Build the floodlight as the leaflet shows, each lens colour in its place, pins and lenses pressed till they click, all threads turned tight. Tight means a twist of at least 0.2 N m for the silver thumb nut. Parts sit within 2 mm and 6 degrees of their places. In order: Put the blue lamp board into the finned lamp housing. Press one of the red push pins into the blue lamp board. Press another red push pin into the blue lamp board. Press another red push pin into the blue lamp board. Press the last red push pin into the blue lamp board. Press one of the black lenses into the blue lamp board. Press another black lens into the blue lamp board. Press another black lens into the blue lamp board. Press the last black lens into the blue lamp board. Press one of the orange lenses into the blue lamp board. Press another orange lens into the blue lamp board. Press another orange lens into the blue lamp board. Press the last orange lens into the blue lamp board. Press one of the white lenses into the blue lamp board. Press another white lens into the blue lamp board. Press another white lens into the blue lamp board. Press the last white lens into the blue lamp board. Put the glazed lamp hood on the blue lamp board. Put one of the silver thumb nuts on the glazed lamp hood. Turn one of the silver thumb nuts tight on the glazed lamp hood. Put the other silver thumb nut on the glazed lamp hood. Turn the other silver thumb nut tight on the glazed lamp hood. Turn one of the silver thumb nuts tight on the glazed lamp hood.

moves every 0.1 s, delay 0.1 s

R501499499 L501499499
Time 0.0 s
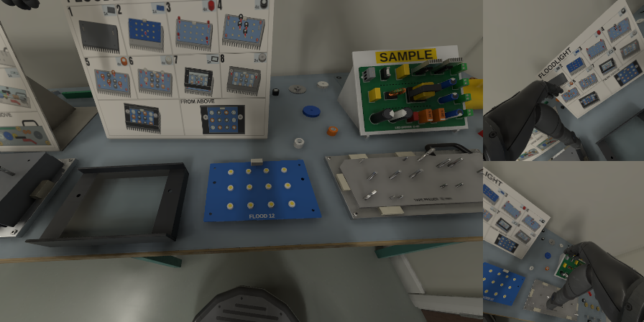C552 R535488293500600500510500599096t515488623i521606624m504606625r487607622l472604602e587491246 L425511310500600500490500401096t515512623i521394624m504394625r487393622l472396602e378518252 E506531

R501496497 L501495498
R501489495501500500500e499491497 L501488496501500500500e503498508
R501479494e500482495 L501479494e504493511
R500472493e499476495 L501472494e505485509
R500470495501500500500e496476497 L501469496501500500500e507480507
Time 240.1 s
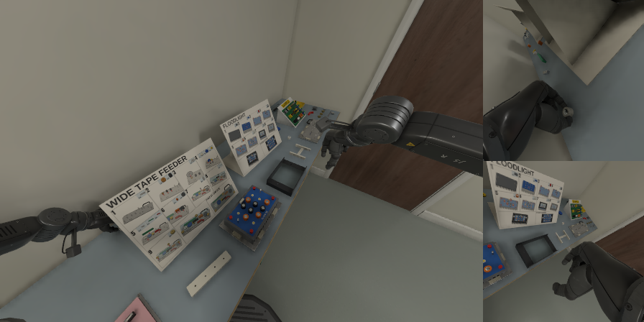C542 R569592348500600500513500599027t515517624i515576626m507543574r490541566l479539560e626550271 L377664327484598514428498431009t515471625i515437626m507457574r490460566l479461560e363564248 E504542

Lt501491497i502509497m500500497r500500497l500500497
L501497500t501488496i502511496
L501495500m500500497r500500497l501500497
L500491500i501511496m500500497r500500497l501500497
L500489499m500500497
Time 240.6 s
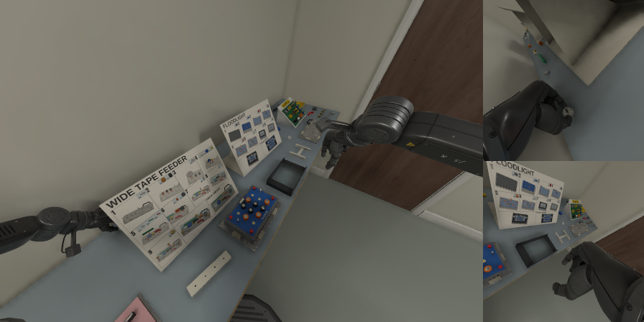C542 R569592348500600500513500599027t515517624i515576626m507543574r490541566l479539560e626550271 L378663327484598514428498431007t516470624i516439625m507456571r491460562l479461556e363564248 E504542

L500491499m500500497r500500497l500500498
L501496500t501488497i502511497m500500497r499500497l500500498
hold
Lm500500497r500499498l500499498
hold
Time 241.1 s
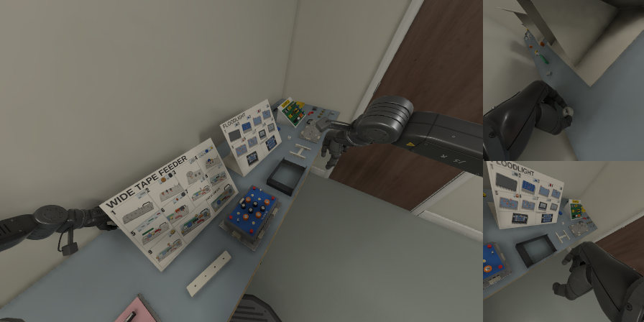C542 R569592348500600500513500599027t515517624i515576626m507543574r490541566l479539560e626550271 L377660327484598514428498431007t516470624i516438625m507456566r490460558l479461553e363563247 E504542

hold
Lt501489497m500499498r499499499l500499499
L503499500
hold
Lr500498499l500499499
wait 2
L505487502
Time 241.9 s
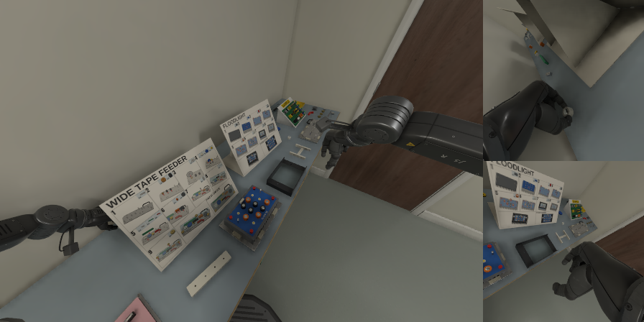C542 R569592348500600500513500599027t515517624i515576626m507543574r490541566l479539560e626550271 L378661327484598514428498431008t516470624i516438625m507455563r490457556l478458551e363563247 E504542

L509475504
L512465506
L513462507500499500500
L514460508
L514460508
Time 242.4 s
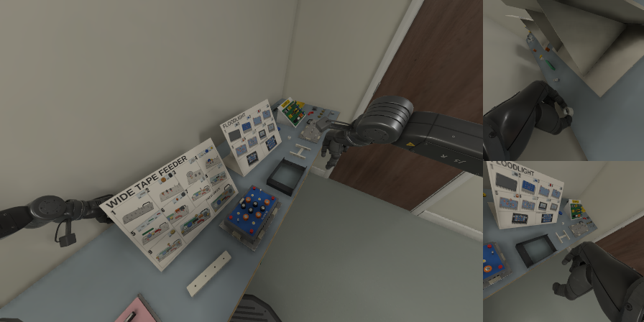C542 R569592348500600500513500599027t515517624i515576626m507543574r490541566l479539560e626550271 L382649329484598514428498431008t516470624i516438625m507455563r490457556l478458551e362559243 E504542

L514459508
L515460508
L515460508499499499500
L516461508
L519461510499498499500
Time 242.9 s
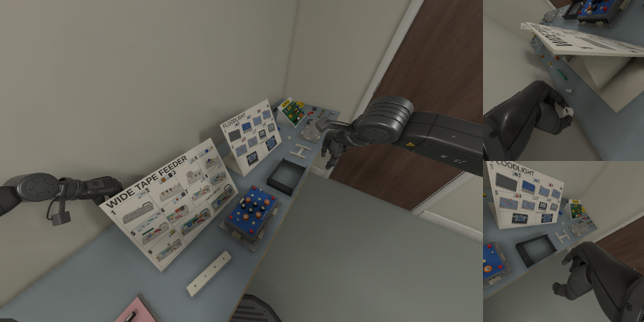C542 R569592348500600500513500599027t515517624i515576626m507543574r490541566l479539560e626550271 L389629334484598514429498430008t516470624i516438625m507455563r490457556l478458551e362557240 E504542

L523462511498497499500
L526462512497495498500
L528463512497494498500
L528463512497494498500
L529464512497494498500
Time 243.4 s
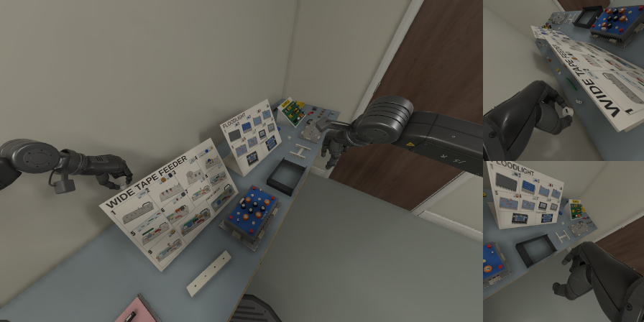C542 R569592348500600500513500599027t515517624i515576626m507543574r490541566l479539560e625550271 L400609339486599509433497425008t516470624i516438625m507455563r490457556l478458551e363559246 E504542

L529463512497494497500
L529464511497494498500
L530465510497494498500e508502534
L534468508498495499500
L539476503499495500500
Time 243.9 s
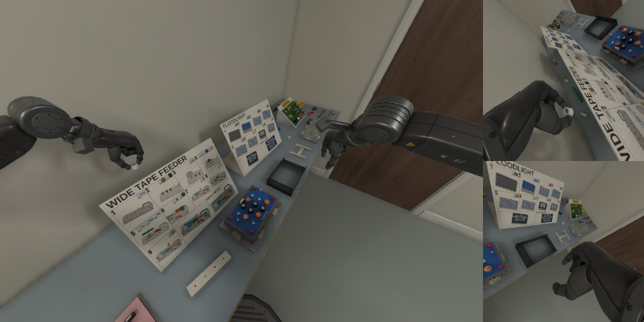C542 R569592348500600500513500599027t515517624i515576626m507543574r490541566l479539560e625550271 L415591345489599502442496419008t516470624i516438625m507455563r490457556l478458551e366562261 E504542

L545486497500495500500
L550495493501494500500
L553502490502494500500
L554507488502494501500
L555508487502494501500e523501536
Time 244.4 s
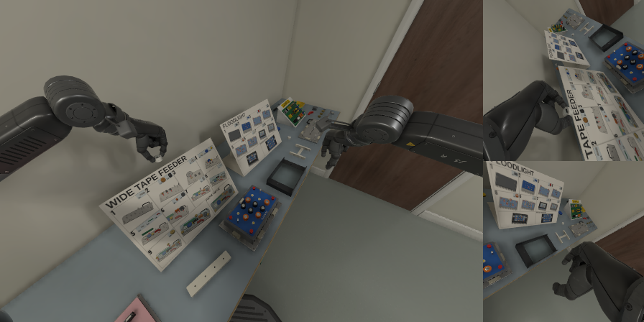C542 R569592348500600500513500599027t515517624i515576626m507543574r490541566l479539560e625550271 L438585343489599502450496414008t516470624i516438625m507455563r490457556l478458551e372563277 E504542

L555509488503494501500e527500538
L555511488503493501500
L553516487502491501500
L551520487502489501500
L548525488501487501500
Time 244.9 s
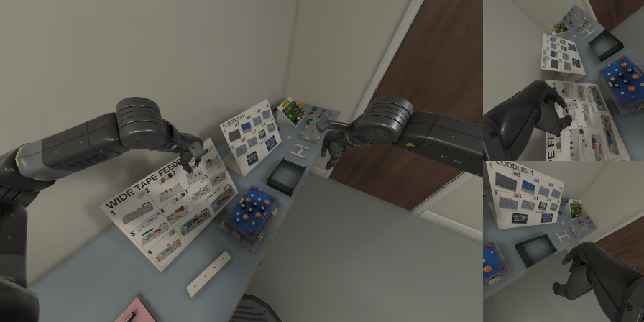C542 R569593348500600500513500599027t515517624i515576626m507543574r490541566l479539560e625550270 L465592338486599504461499408008t516470624i516438625m507455563r490457556l478458551e388564297 E504542

L546530488501486502500
L541534489501485502500e553508529
L539538488500484501500e552498524
L535540489500483501500e552490520
L534541489500482501500e556489517
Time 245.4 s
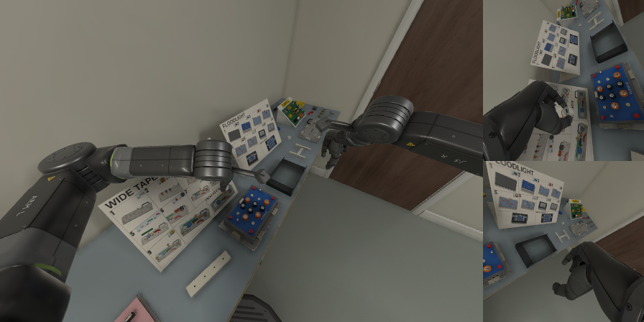C542 R569593348500600500513500599027t515517624i515576626m507543574r490541566l479539560e625550270 L488608332482598502485499401008t516470624i516438625m507455563r490457556l478458551e414568313 E504542

L533542490500482501500e559491513
L532541490500482501500e558500508
L529541491500484501500e550514503
L525540492499486501500
L517536494499490500500t502490498
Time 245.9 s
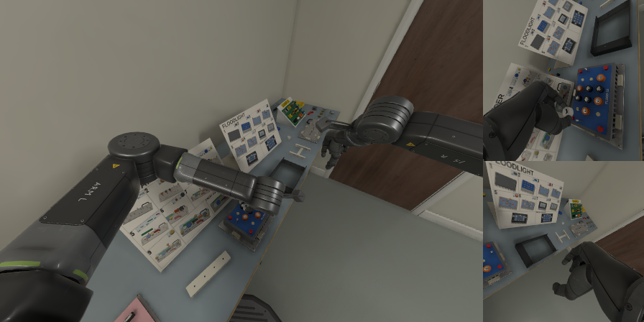C542 R569593348500600500513500599027t515517624i515576626m507543574r490541566l479539560e624550270 L505630327480598496516499401008t516470624i516438625m507455563r490457556l478458551e442567319 E504542

L510532496500494500500
L504528498
L501524498
L499514498
L499504499
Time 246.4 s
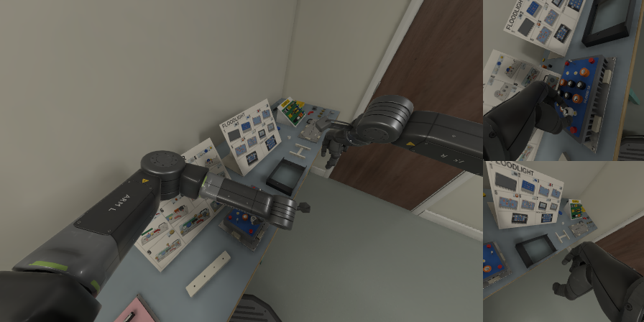C542 R568592348500600500513500599027t515517624i515576626m507543574r490541566l479539560e624549270 L510646325479598493526499403008t516470624i516439625m507455563r490457556l478458551e451579317 E504542

hold
L499499499500499500500
hold
hold
L499502499t501480494i503519493m500500501r500500501l500501501
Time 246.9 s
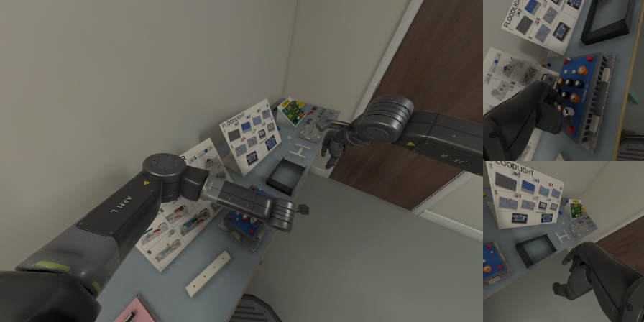C542 R568592348500600500513500599027t515517624i515576626m507543574r490541566l479539560e624549270 L510648325480598493527499404008t517470624i516439625m507455563r490457556l478458551e451580317 E504542

L499506499t502470488i505529486
L499506499t503468486i506532484
L499504500t504467486i506533484m500500499r500500499l501499500
L498505499t504468486
L498506499e501499500
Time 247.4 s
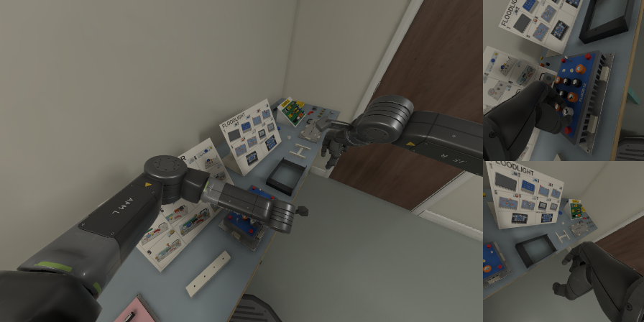C542 R568592348500600500513500599027t515517624i515576626m507543574r490541566l479539560e624550270 L510650325480598493527499404007t516469624i515439625m507455563r490457556l478458551e452581316 E504542

L499509499e502501499
L499511499
L498511499
hold
L498507499
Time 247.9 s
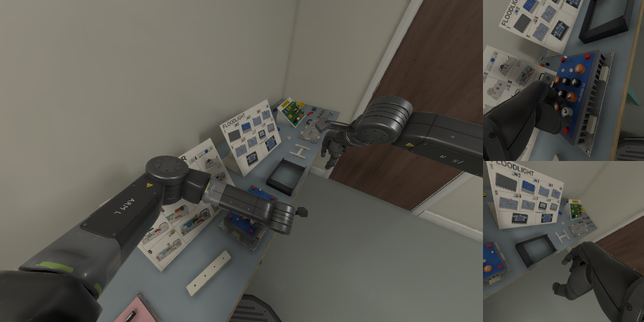C542 R569593348500600500513500599027t515517624i515576626m507543574r490541566l479539560e625550271 L511651326480598494527500404007t515469624i515439625m507455563r490457556l478458551e453581317 E504542

L498503499
L498499499
L498496499t504467486
hold
hold
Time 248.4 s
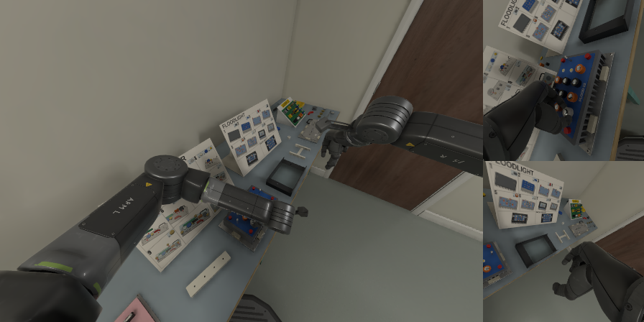C542 R569593348500600500513500599027t515517624i515576626m507543574r490541566l479539560e624550270 L510651325480598493527499404007t515469624i516440625m507455563r490457556l478458551e452581316 E504542

hold
Lt501482495i503517494
L499499499t500501500i500501500
L499498499i500499500
L499496499t500501500i500499500
L499491499t500501499i500499499
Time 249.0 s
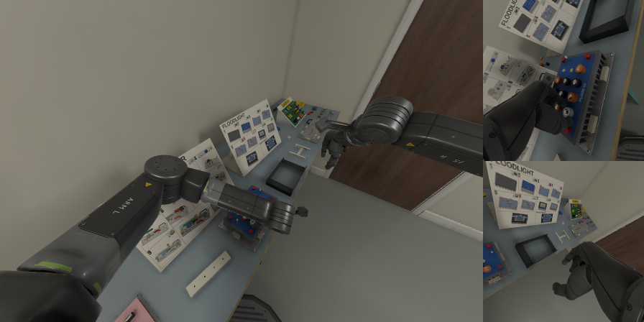C542 R568593348500600500513500599027t515517624i515576626m507543574r490541566l479539560e624550270 L510650325480598493527499404010t515471625i515437626m507455563r490457556l478458551e452581316 E504542

L499486499t500502499i500498499
L498478500t500507500i500492500m500501504r500501502l500502502
L497471500500502500500t500508500i500490500r500502506l500501502
L491461502500505500500m499500506r500501505l501502505e487475506
L483456504500508500500m499500506l500500504e479460507
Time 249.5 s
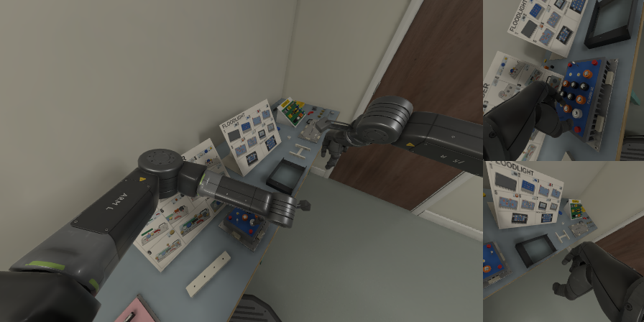C542 R568593348500600500513500599027t515517624i515576626m507543574r490541566l479539560e624550270 L510640325479598493525499403021t515478624i515429625m507456566r490459560l478459553e450577317 E504542

L473454507500512500500m500500506r500502503l500501502e467451505
L466454509500516500500m500500505r500502503l500500502e455453500
L463456509500518500500r500501503e445462494
L461456510500518499500l500500502e441467487
L460457511500518500500r500499502
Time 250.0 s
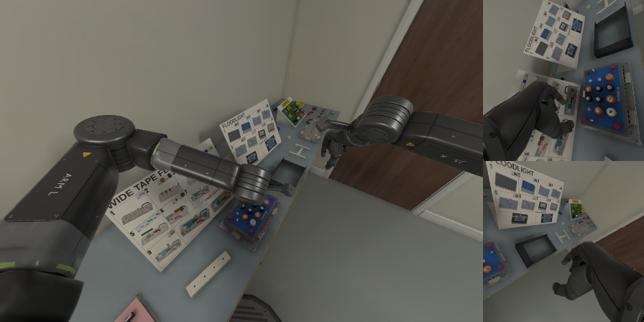C542 R568593348500600500513500599027t515517624i515576626m507543574r490541566l479539560e625550270 L495618330479598499500499400024t515480624i515427625m506456574r490460564l478460557e431556318 E504542

L460459510500518500500t500499500l500500501
L458459510500518500500
L454464510500517500500
L451470510500516501500l501501501
L447475509500514501500
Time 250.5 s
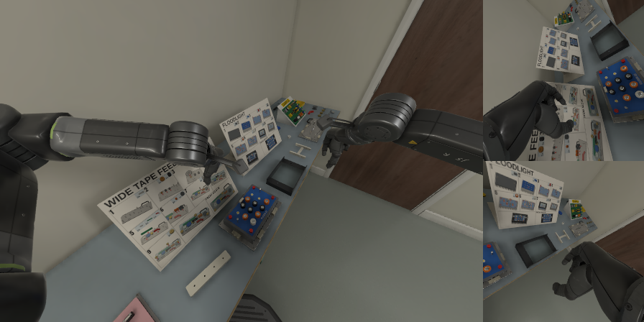C542 R569591348500600500513500599027t515517624i515576626m507543574r490541566l479539560e625549270 L474596336480598506469499405023t515479624i516427625m506456574r490460566l478460559e399544305 E504542

L445480508499512501500
L444484507499511502500
L443488507499510503500
L442491507499509503500e470509456
L442492507499508502500e475507457
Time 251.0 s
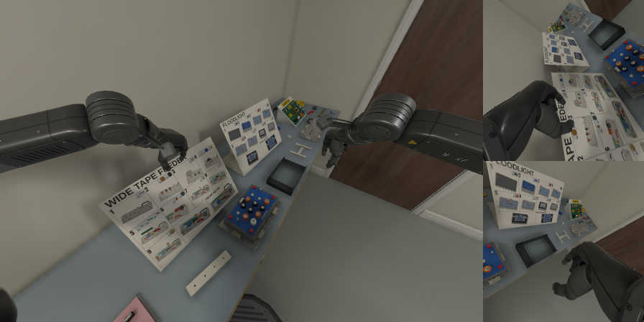C542 R569591348500600500513500599027t515517624i515576626m507543574r490541566l479539560e625549270 L446588341479597509451497413023t515479624i516427625m506456574r490460566l479461560e376548282 E504542

L443492506499508502500
L446494505499508503500
L449493506500507503500
L458494505500506502500
L469495503500505502500
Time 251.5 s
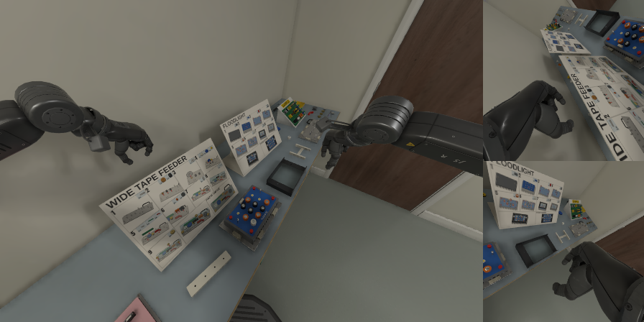C542 R569592348500600500513500599027t515517624i515576626m507543574r490541566l479539560e625550271 L418586344477597510440494420023t515479624i516427625m506456574r490460566l479461560e367554263 E504542

L483496501
L495498500
L501499500500500500500
hold
hold
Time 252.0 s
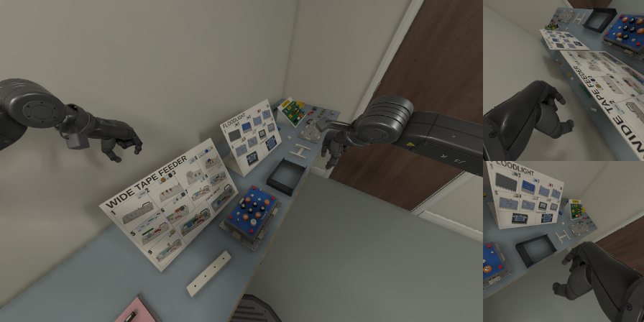C542 R569592348500600500513500599027t515517624i515576626m507543574r490541566l479539560e625550271 L412585345476596511437493422023t515479624i516427625m506456574r490460566l479461560e365555260 E504542

B503498497
B512494490
B525487480
B538479470
B547473463
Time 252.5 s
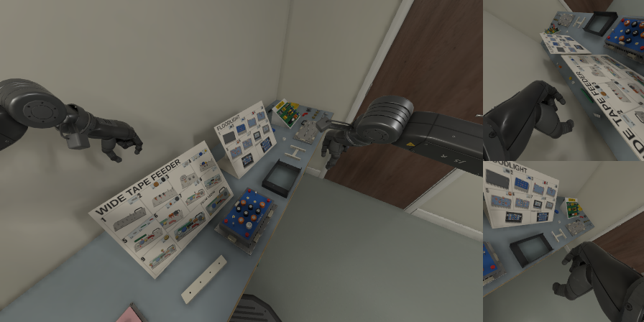C542 R570591349501600501513499599027t515517624i515576626m507543574r490541566l479539560e626550273 L413585346476596512437494422023t515479624i516427625m506456574r490460566l479461560e366555259 E504542

B552471459
B553470457
B549472460
B543476466
B533482474
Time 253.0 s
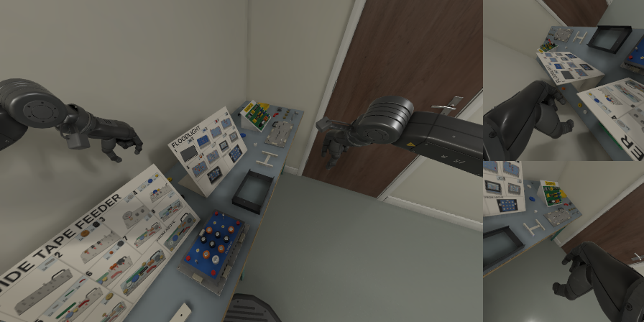C542 R569593347500600500513500599027t515517624i515576626m507543574r490541566l479539560e623550268 L412585345476596511437493422023t515479624i516427625m506456574r490460566l479461560e363555254 E504542

B520489483
hold
hold
hold
hold
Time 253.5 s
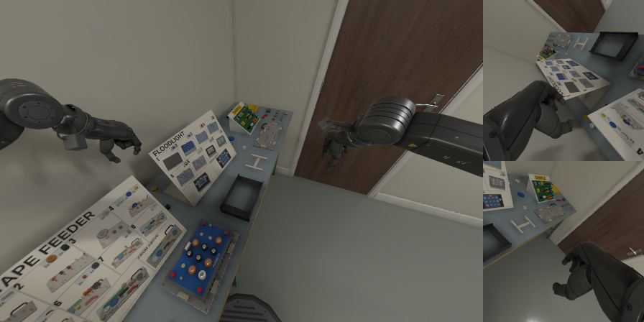C542 R569592347500600500513500599027t515517624i515576626m507543574r490541566l479539560e625550270 L412585344476596511437493422023t515479624i516427625m506456574r490460566l479461560e365555259 E504542

hold
hold
hold
hold
hold
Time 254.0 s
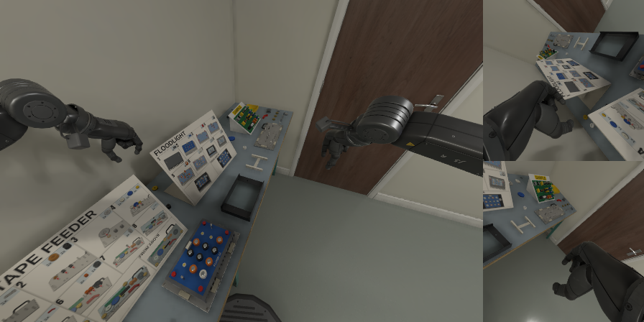C542 R569593348500600500513500599027t515517624i515576626m507543574r490541566l479539560e625550270 L412585345476596511437493422023t515479624i516427625m506456574r490460566l479461560e365555259 E504542

hold
L492507503500503501500
L484515509501507501500
L476523513501510502500
L472526515501511502500
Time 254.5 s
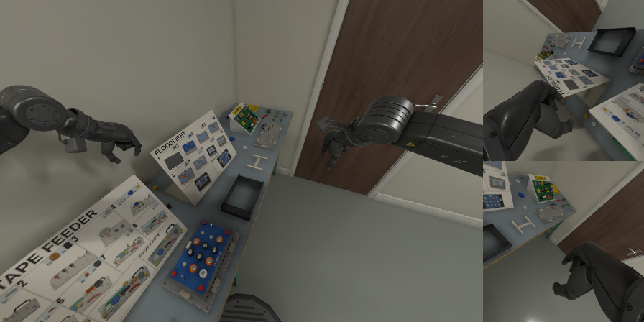C542 R569592348500600500513500599027t515517624i515576626m507543574r490541566l479539560e625550271 L408589348476596513433493426023t515479624i516427625m506456574r490460566l479461560e365556259 E504542

L470529516501512502500
L471529516502511502500
L474528514503510503500
L479528512503508503500
L484528510504506503500
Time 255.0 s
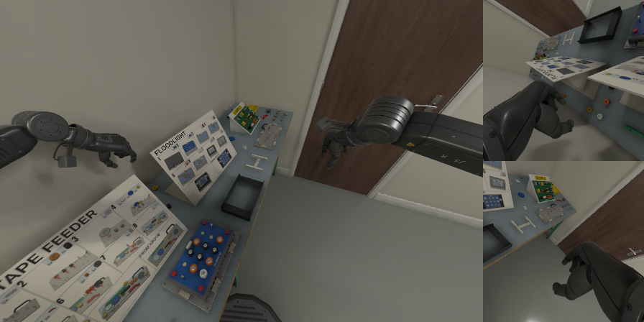C542 R569592348500600500513500599027t515517624i515576626m507543574r490541566l479539560e626550270 L393604356475595520420492440023t515479624i516427625m506456574r490460566l479461560e365558260 E504542

L487529509505504504500
L488529508506503504500
L489529508506503504500
L489529508506503504500
L490529508505502504500
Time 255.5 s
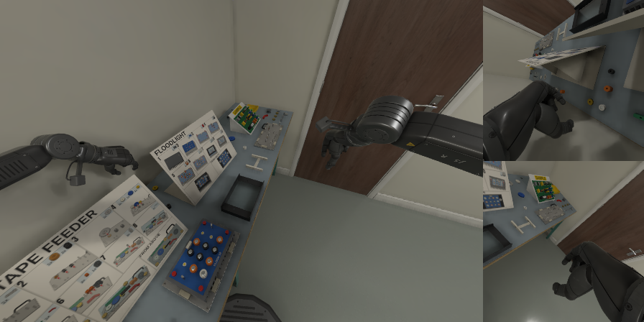C542 R569592348500600500513500599027t515517624i515576626m507543574r490541566l479539560e626550271 L386620362471591530417492445023t515479624i516427625m506456574r490460566l479461560e366561261 E504542

L492530507503499502500
L496531505500496499500e503503510
L500531502497494497500
L503531501496492496500
L504531500495491495500
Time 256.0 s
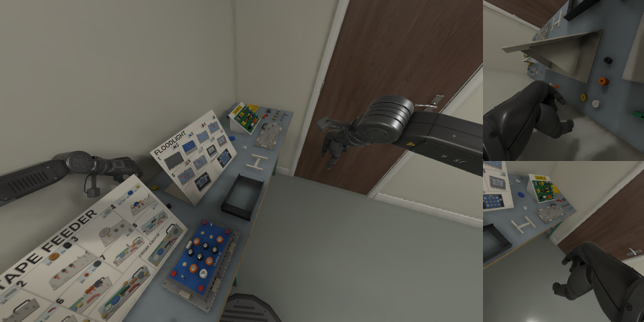C542 R569592348500600500513500599027t515517624i515576626m507543574r490541566l479539560e626550270 L383636365470591529420492441023t515479624i516427625m506456574r490460566l479461560e367563266 E504542

L503531500496490495500
L503531500496491494500
L503532499496491494500
L503528500496492495500
L503524500497493496500
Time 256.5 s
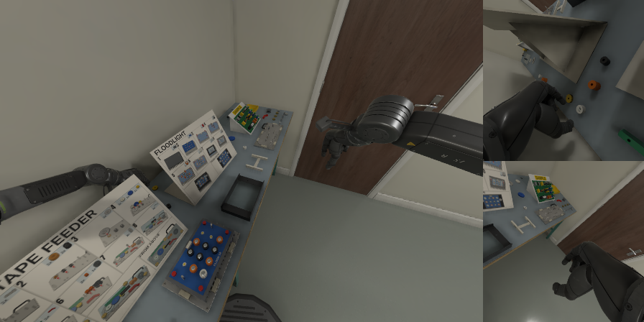C542 R569592348500600500513500599027t515517624i515576626m507543574r490541566l479539560e625550270 L385653364475595517430494429023t515479624i516427625m506456574r490460566l479461560e370568272 E504542

L502513500
L501504499500498499500
hold
hold
hold
hold
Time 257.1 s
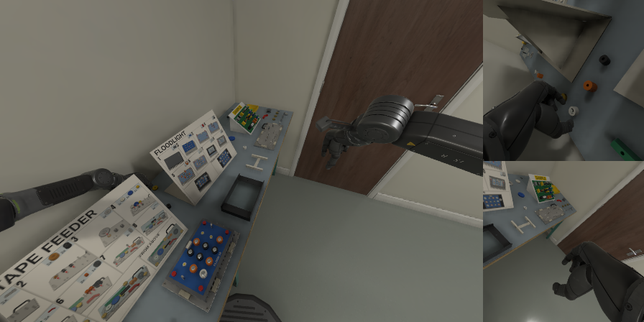C542 R569592348500600500513500599027t515517624i515576626m507543574r490541566l479539560e625550270 L385658364478596514434495425023t515479624i516427625m506456574r490460566l479461560e372571275 E504542

L501504499t500496500i500504500
L502510500
L502513499
L501509500t500497500i500504500
L500505499
L501501499500500500500t500497500i500504500
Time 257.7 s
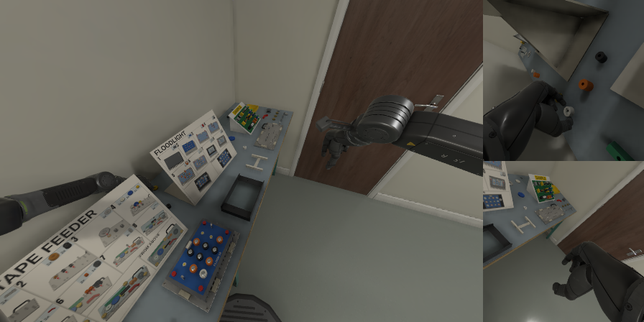C542 R569592348500600500513500599027t515517624i515576626m507543574r490541566l479539560e625550270 L386663364477596513434495425017t515475624i516431625m506456574r490460566l479461560e373574276 E504542

Lt500497500i500504500
L500499499t500497500
Lt500497500i500504500
Lt500497500i500504500
Lt499499500i499500500
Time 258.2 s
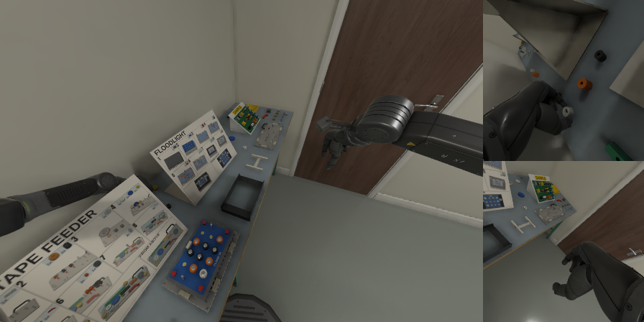C542 R569592348500600500513500599027t515517624i515576626m507543574r490541566l479539560e625550270 L386664365478597513434495425010t516471624i516436625m506456574r490460566l479461560e373574276 E504542

L501498499t500497499i500503499r500500499
L501496499t501493498i501507498m500500497r500500497l500500498
L500494499t501490497i502511496
L500490499m500500497r500500497l501500497e499491501
L501488499t500490498i501510497m500500497r500500497e498492499
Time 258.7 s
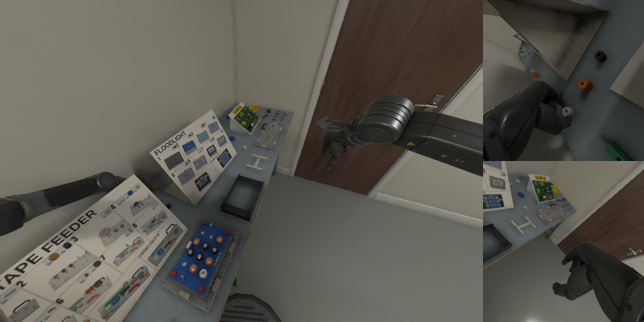C542 R569592348500600500513500599027t515517624i515576626m507543574r490541566l479539560e625550270 L386663364477596513433495426008t516470624i516438625m506456572r490460564l479461558e373574276 E504542

Lm500500497l501499497e499494500
Lm500500497r500500497
L500498499t501490497m500500497r500500497l500500498
Lm500500497l500500498
L500498499m500500497r500499497l500500498
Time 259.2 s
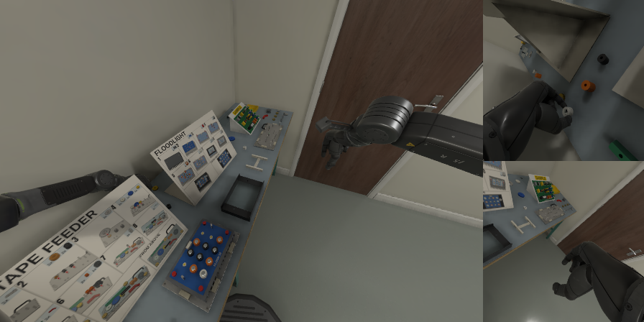C542 R569593348500600500513500599027t515517624i515576626m507543574r490541566l479539560e625550270 L386661365478597513434495425008t515469624i515438625m506456568r491460560l479460554e373571276 E504542

hold
Lm500500497r499499498l500499498
L500497499
hold
Lm500499499r500498499l500499499
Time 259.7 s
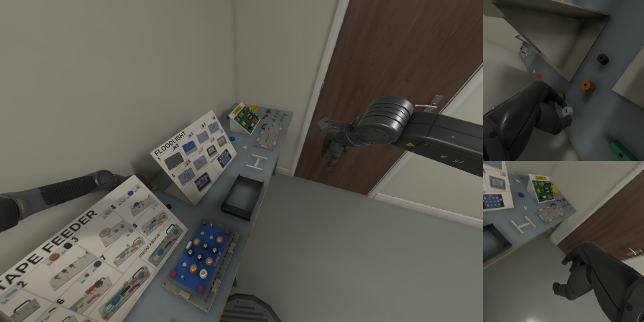C542 R569593348500600500513500599027t515517624i515576626m507543574r490541566l479539560e625550270 L386660364477597513434495425008t515469624i515438625m507456563r490459557l479459551e373571276 E504542

hold
hold
L500487499501502501500
L499475498502504503500
L498467498503506504500
L498467498504508505500
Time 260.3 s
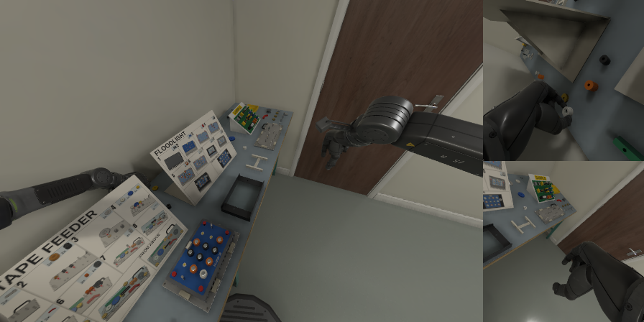C542 R569593348500600500513500599027t515517624i515576626m507543574r490541566l479539560e625550270 L385656364476596515432495427008t515469624i515438625m507455562r490457556l478458551e371569274 E504542

L498466498504509506500
L498466498505510506500
L498466498505510506500
L498465498505510505500
L500466497504508504500
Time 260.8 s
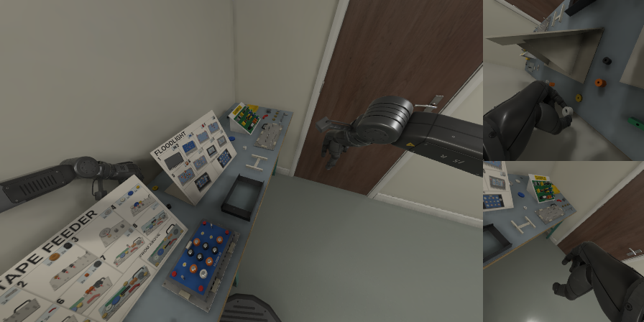C542 R569593348500600500513500599027t515517624i515576626m507543574r490541566l479539560e625550270 L383639364470591527422493438008t515469624i515438625m507455562r490457556l478458551e368564267 E504542

L501465496503507503500
L506466494500503501500
L510467492497500498500
L513467490495498497500
L513468490494497496500
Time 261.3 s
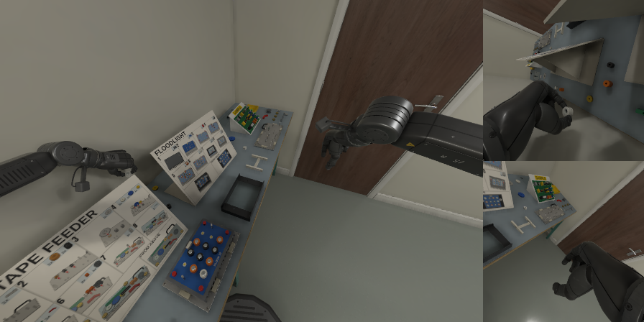C542 R569593348500600500513500599027t515517624i515576626m507543574r490541566l479539560e626550271 L385622362470590532417492445008t515469624i515438625m507455562r490457556l478458551e366561261 E504542

L514467490494497496500
L514468490495497496500
L517468490496495497500
L522469491496493497500
L529468491497489497500
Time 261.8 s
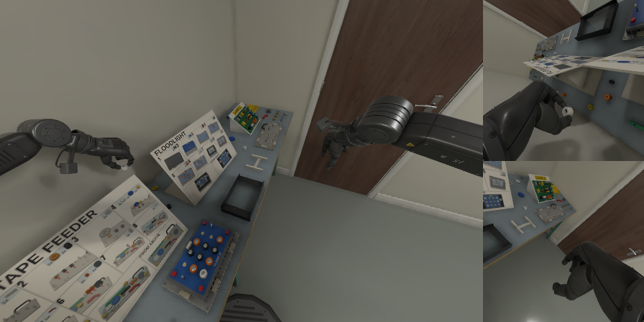C542 R569593348500600500513500599027t515517624i515576626m507543574r490541566l479539560e626550270 L392606357474594522420492441008t515469624i515438625m507455562r490457556l478458551e365559260 E504542

L536468492498486497500e503491506
L540470491498484498500e504490510
L541475491498484498500e505491514
L541484489499483498500e505494514
L541492488500482498500e506492515
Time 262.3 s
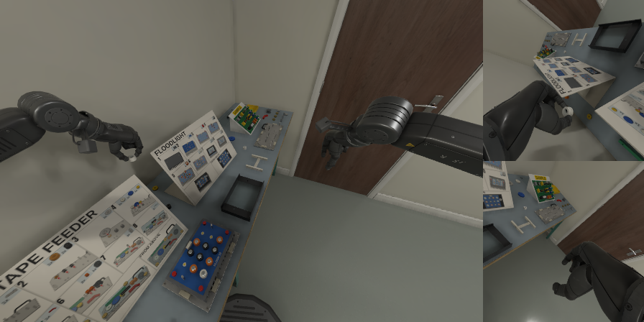C542 R569593348500600500513500599027t515517624i515576626m507543574r490541566l479539560e625550271 L409592352474596512435492424008t515469624i515438625m507455562r490457556l478458551e366555264 E504542

L539503486500481498500
L539511485500481499500
L537517484500481499500
L536518484501481499500
L533519484501481500500
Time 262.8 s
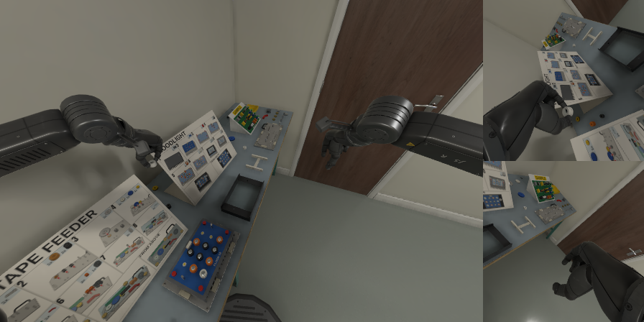C542 R569592348500600500513500599027t515517624i515576626m507543574r490541566l479539560e625550271 L429594345474596504463494407008t515469624i515438625m507455562r490457556l478458551e370552273 E504542

L531521484500481500500
L528523483500480500500
L524524482500481499500e523499530
L521525481500481499500e524503529
L519525481500481500500e524508529
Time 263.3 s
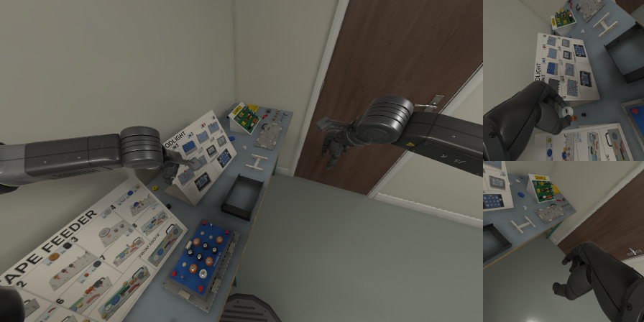C542 R569592348500600500513500599027t515517624i515576626m507543574r490541566l479539560e625550270 L444605337474596496496495400008t515469624i515438625m507455562r490457556l478458551e380552288 E504542

L518526481500481500500e528510529
L517528481500481500500e529513528
L516528481500481500500e530515525
L516527480500481500500e531509524
L516526480500481500500e535498524
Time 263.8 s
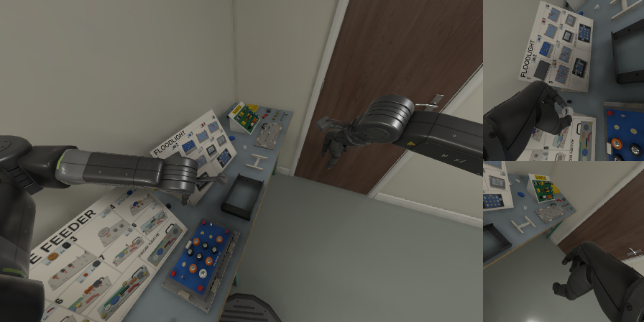C542 R569592348500600500513500599027t515517624i515576626m507543574r490541566l479539560e625549270 L453619327477596488529495404008t515469624i515438625m507455562r490457556l478458551e394557302 E504542

L516528480500481500500e538496523
L516528481500482500500e539501520
L514528483500483500500e536501517
L510531487500487500500e527509512
L506531492500492499500
